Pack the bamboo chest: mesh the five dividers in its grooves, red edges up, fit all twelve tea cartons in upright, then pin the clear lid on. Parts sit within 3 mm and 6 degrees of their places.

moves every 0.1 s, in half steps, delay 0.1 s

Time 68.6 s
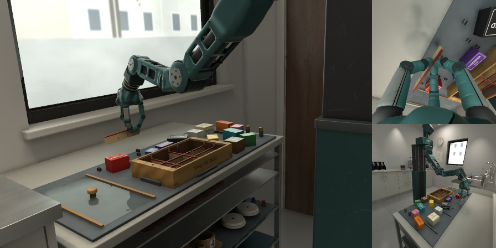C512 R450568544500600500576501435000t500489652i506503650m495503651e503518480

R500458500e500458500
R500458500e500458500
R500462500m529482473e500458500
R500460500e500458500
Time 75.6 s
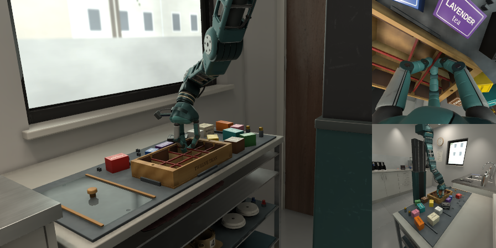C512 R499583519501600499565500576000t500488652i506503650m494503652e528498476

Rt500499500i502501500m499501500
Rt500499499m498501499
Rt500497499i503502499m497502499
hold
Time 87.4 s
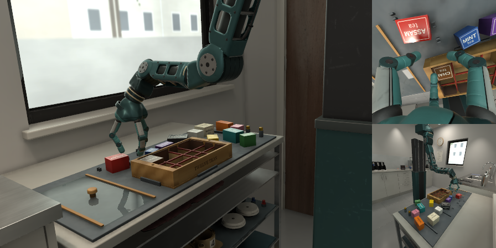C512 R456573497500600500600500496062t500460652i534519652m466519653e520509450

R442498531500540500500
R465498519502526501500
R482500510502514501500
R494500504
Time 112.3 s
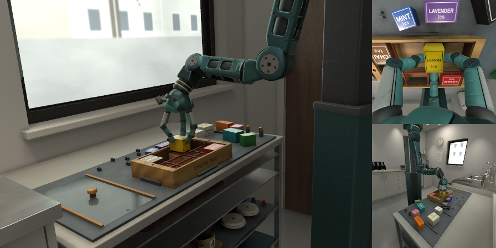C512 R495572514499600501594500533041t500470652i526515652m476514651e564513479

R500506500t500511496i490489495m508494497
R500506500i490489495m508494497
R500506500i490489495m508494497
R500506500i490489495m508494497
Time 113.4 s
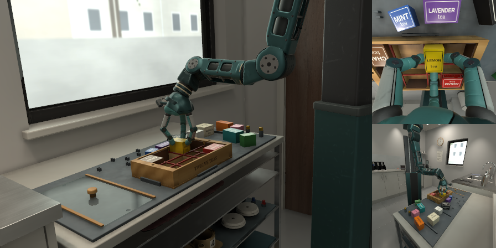C512 R495574514499600501594500533041t500470652i526515652m476514651e564513479

R500514500i490488495m507494497
R500514500i490488495m507494497
R500514500i490488495m507494497
R500514500t500509497i492492496m505495498
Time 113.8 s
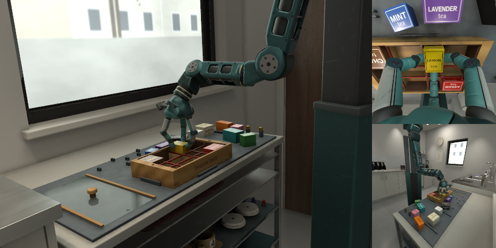C512 R495577514499600501594500533041t500470652i526515652m476514651e564513479

R500514500t500503499i497497499m502498499
R500514500t500499500i501500500m499500500
R500508500t500499500m499501500
Rt500498500i501501500m498501500
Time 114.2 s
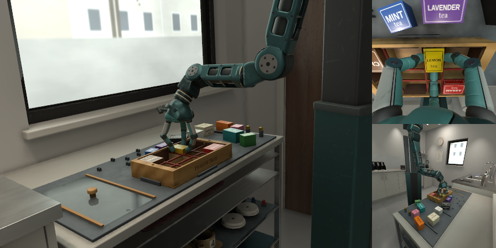C512 R495580514499600501594500533044t500469652i527516652m475514652e564513479

Rt500498500i502501500m498501500
Rt500498500i502501500m498501500
hold
R500494500t500499500m497502500
R500484500t500499500i501501500
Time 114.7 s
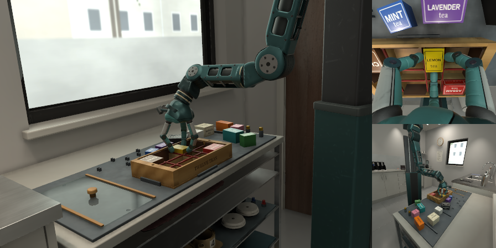C512 R495580514499600501594500533049t500466652i529517652m473516652e564513479

R502472501
R509464504i500500501m500500501
R526472514t500504499i495497499m505497499
R546486525t500501500i499500500m500500501
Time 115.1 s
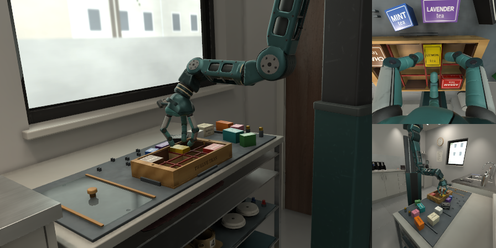C512 R496574514499600502594501533052t500466652i530517652m471517652e565513478

R572496540
R595500552500498500500
R608500558
R613500560498498499500
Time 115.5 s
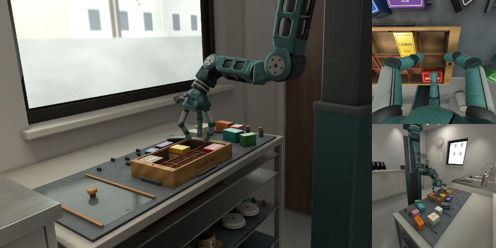C512 R513573524498600501594501534050t500467652i529517652m471517653e570514477

R612502562
R612502562499498497500
R610502563
R606500562
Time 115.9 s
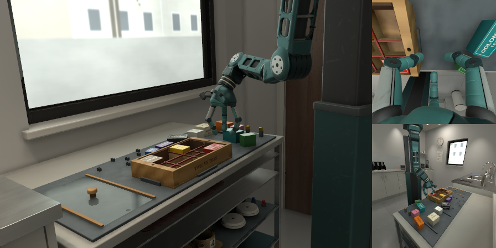C512 R536573536498600500594502535050t500467652i529517652m471517653e575514479

R593500551
R574500540499498497500
R546500525
R522500514
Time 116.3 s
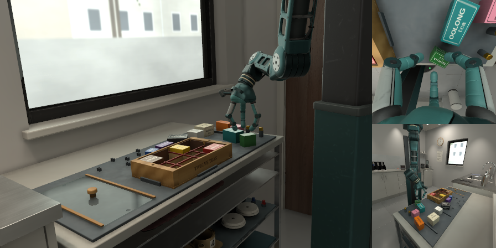C512 R554573546498600500594502535050t500467652i529517652m471517653e577513486

hold
R501500503
R500500500501500498500
hold
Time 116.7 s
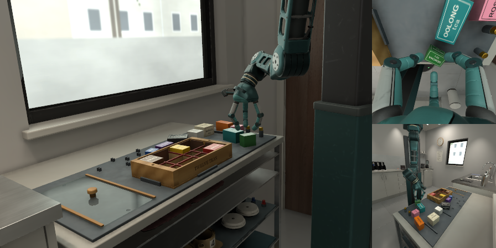C512 R556573547499600500593501536050t500467652i529517652m471517653e578513488

hold
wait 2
R501506498
R502514496
R502526496
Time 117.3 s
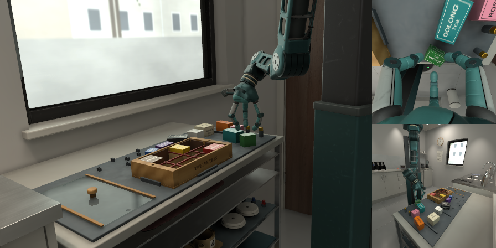C512 R556574547500600500593500536050t500467652i529517652m471517653e578513488

R501536498
R500530500
R500518500t500502500i498499500m503498499
R500510500t500504500i496498500m505497499
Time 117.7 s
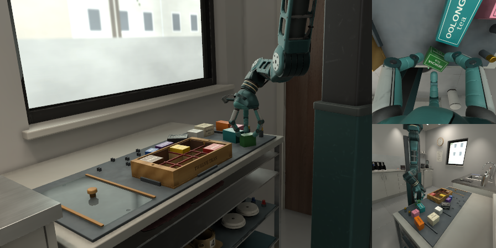C512 R556580547500600500593501536050t500467652i529517652m471517653e578513488

R500506500
Rt500504500i496498500m504498500
Rt500504500i496498500m503498500
Rt500499500i499500500m500500501
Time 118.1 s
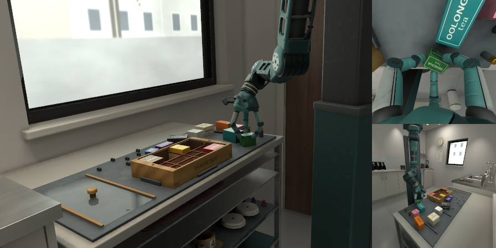C512 R556581547500600500593500536041t500471652i525514652m476514652e578513488

Rt500503499i495497498m505497498
Rt500507497i490494495m510494495
Rt500510496i487492494m513492494
hold
R500494500
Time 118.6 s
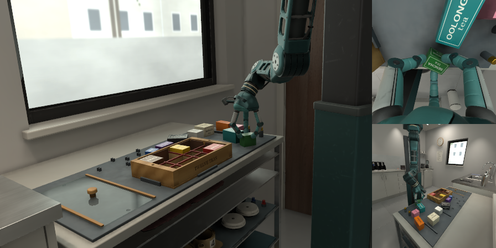C512 R556581547500600500593500536036t500473651i523513651m477513651e578513488

R498486499
R496466498
R494446493
R480434482501496498500
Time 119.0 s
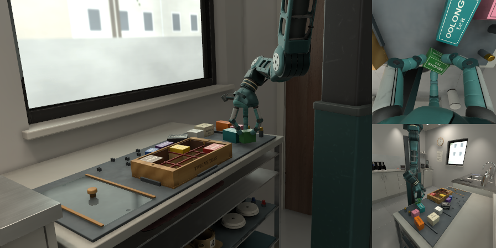C512 R556576547500600500593500536036t500473651i523513651m477513651e578513487

R459436464500492500500
R434454441498488499500
R417474427498484499500
R406490417500482500500
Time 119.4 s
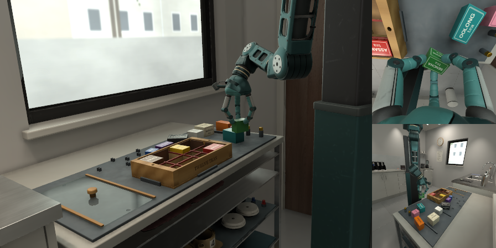C512 R546565537500600500591500542036t500473651i523513651m477513651e577514482

R403496414499480502500
R400500410499480502500
R399500412499482502500
R400502410499482502500
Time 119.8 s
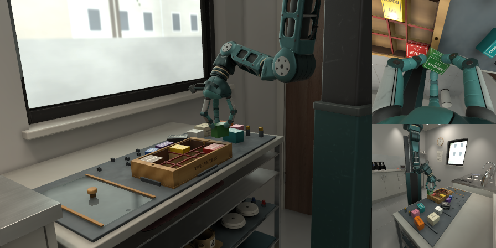C512 R525564519501600501584499554036t500473651i523513651m477513651e575515474

R399502412499480502500
R399500412499480502500
R398500414499482502500
R400500415498482504500
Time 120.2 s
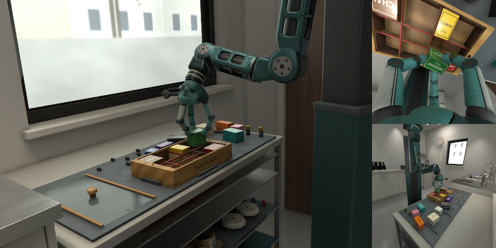C512 R504564500501600501575498566036t500473651i523513651m477513651e571515473

R404502417497482503500
R417504427497484501500
R432508442499486502500
R455512464
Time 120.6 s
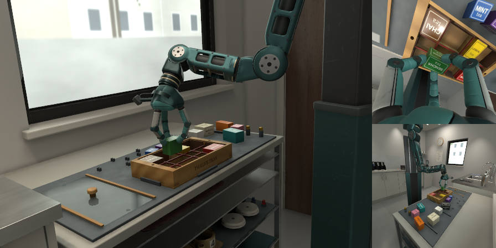C512 R486565483501600500567499574036t500473651i523513651m477513651e560513474

R477516483499496502500
R494512495
hold
hold
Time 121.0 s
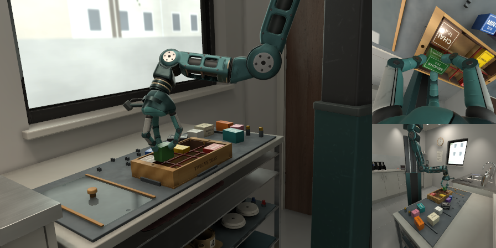C512 R481567480501600500565499576036t500473651i523513651m477513651e555512474

hold
hold
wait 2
R500500500
R499504497499500502500
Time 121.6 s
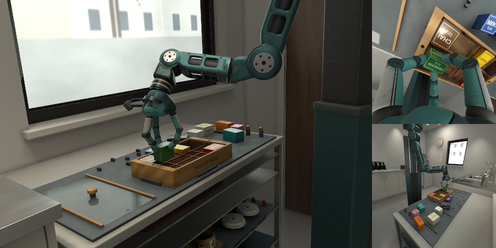C512 R481567480500600500565500576036t500473651i523513651m477513651e556512474

R499510497
R500514500
R500514500
R500514500i488494495m512495495
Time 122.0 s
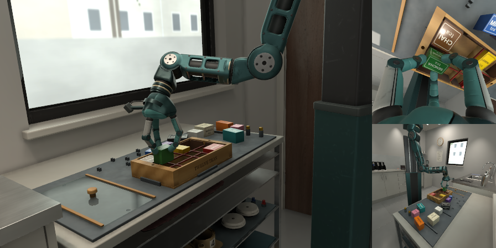C512 R481569479499600500565501576036t500473651i523513651m477513651e556512474

R499512497i488494495m512495495
R499510497i488494495m512495495
R498508499i488494495m512495495
R498508499i488494495m512495495
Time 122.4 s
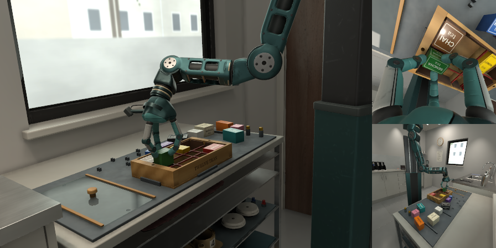C512 R481572479499600500565501576036t500473651i523513651m477513651e556512474

R500508500i488494495m512495495
R500506500i488494495m512495495
R500506500i488494495m512495495
R500504500i488494495m512495495
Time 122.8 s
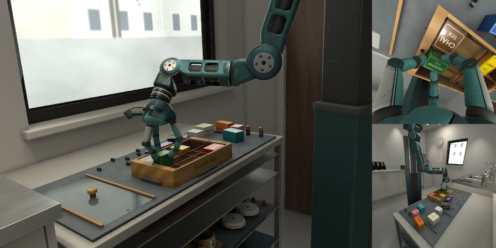C512 R480573479499600500565501576036t500473651i523513651m477513651e555512474

R500502500i488494495m512495495
Ri488494495m512495495
Ri488494495m512495495
Ri488494495m512495495
R500502500i488494495m512495495
R500504500i488494495m512495495
R500508500t500506498i491496497m509496497
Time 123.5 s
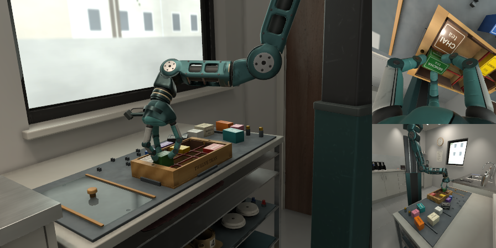C512 R480574479499600500565501576036t500473651i523513651m477513651e555512474

R500510500t500502499i497499499m503499499
R500510500t500499500i501500500m499500500
Rt500499500
Rt500498500i501501500m499501500
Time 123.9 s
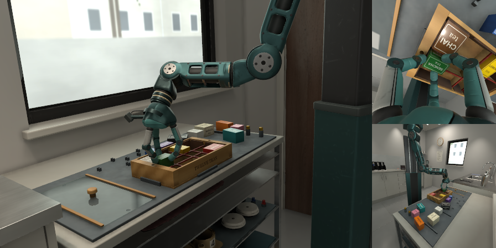C512 R480576479499600500565500576038t500473651i524514652m476514652e555512474

Rt500499500
hold
hold
Rt500499500i501500500m499501500
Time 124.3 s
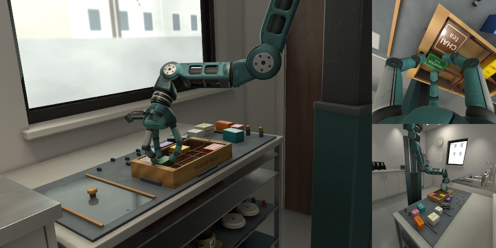C512 R480576479499600500565501576041t500471651i525514652m475514652e555512474

Rt500496501i503502501m496502501
R501494503i504502501
R500486509502504501500t500497501
R501484527500514500500
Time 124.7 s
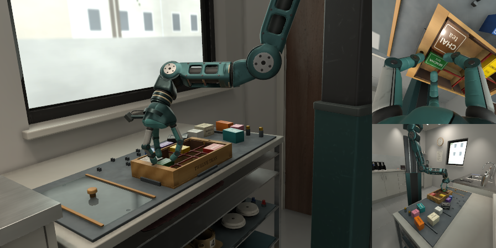C512 R480575479499600500565501576048t500468652i528516652m472516653e555512474

R502486549500526500500t500499500
R500492581500544500500
R500498606500558500500
R501500619500564500500
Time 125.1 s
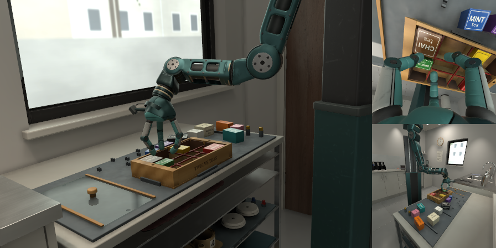C512 R481573492499600500582501558049t500467652i529517653m472516653e556512476

R503500624501566498500
R503500624501568498500
R501498619500564500500
R502498602502556501500
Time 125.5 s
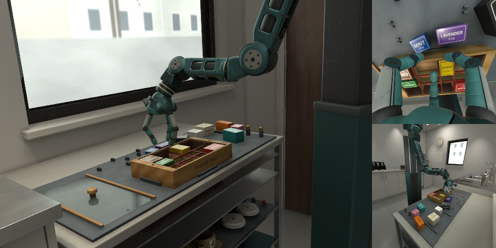C512 R481573519500600499599500513049t500467652i529517653m472516653e554510483

R500500581503544499500
R500500548503528499500
R500498524502514501500
R501500507
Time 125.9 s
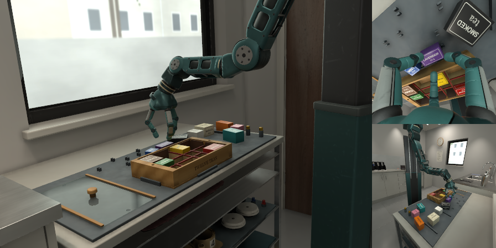C512 R481573533500600499599500485049t500467652i529517653m472516653e550507490

hold
hold
hold
hold
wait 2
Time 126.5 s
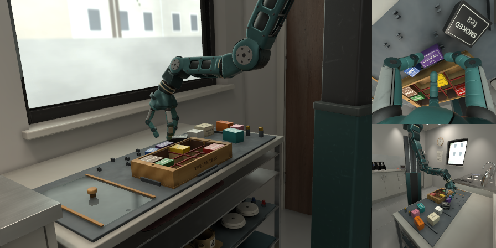C512 R481573534500600500599500484049t500467652i529517653m472516653e550507490

R500506500
R500514500501500498500
R500528500
R500538500
R500532500
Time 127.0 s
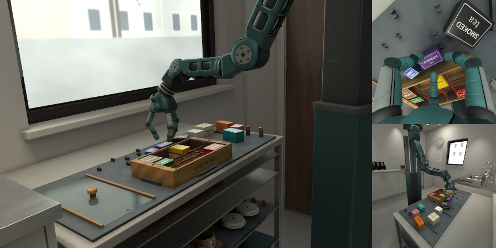C512 R481576534500600500599500484049t500467652i529517653m472516653e549506491

R500520500t500502500i497498500m503498500
R500510500t500504500i495497500m505497500
R500506500t500504500
Rt500504500i495497500m504498500
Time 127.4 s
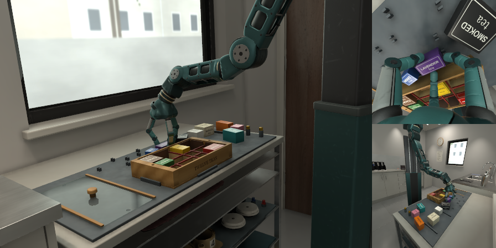C512 R481581534501600500599500484045t500468652i527515653m474515653e548505492

R500500500t500504500
Rt500501500i497498499m503498499
Rt500505498i493496496m508495496
Rt500509496i487493494m514492494
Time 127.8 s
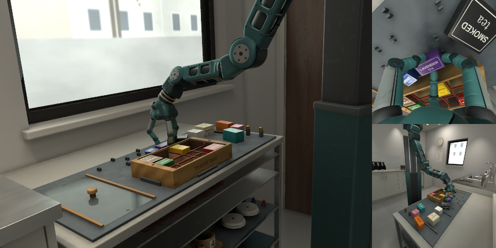C512 R481581534500600500599500484039t500472653i524514653m476514653e548505492

Rt500510496i487493494m514492494
hold
R500496500
R500488500i489494496
